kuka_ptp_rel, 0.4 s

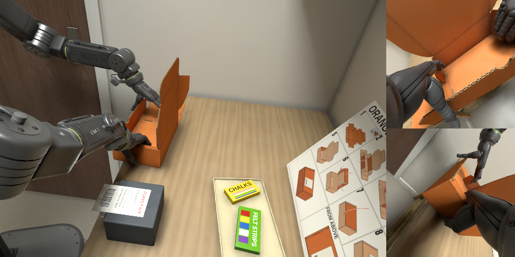R joints 65 31 -109 94 26 -30 29, 487 -43 869, 26 -12 -96, 40 91 0, 12, tips 13 31 102, 17 55 104, 4 55 104, -11 55 102, -23 56 92. L joints 23 32 -37 89 42 -54 8, 533 160 887, -8 -12 -99, -92 39 3, 81, tips -4 19 96, 18 -110 90, 3 -112 90, -12 -111 87, -26 -104 71. Torso joints 863. Base. Camera 482 -645 1442, 21 77 -60, 97 -21 7

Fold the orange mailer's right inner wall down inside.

R: PTP_REL {A1 0.16, A2 0.23, A3 0.02, A4 0.39, A5 0.11, A6 -0.16, A7 -0.06}
R: GRIP(0.0)
R: SET_thumb({thumb_x 1.2, thumb_y 6.3, thumb_z -2.8})
R: SET_index({index_x 0.0, index_y -6.7, index_z -2.5})
R: SET_middle({middle_x 0.0, middle_y -7.4, middle_z -1.8})
R: SET_ring({ring_x -0.4, ring_y -3.1, ring_z -0.8})
R: SET_little({little_x 0.0, little_y -4.0, little_z 0.0})
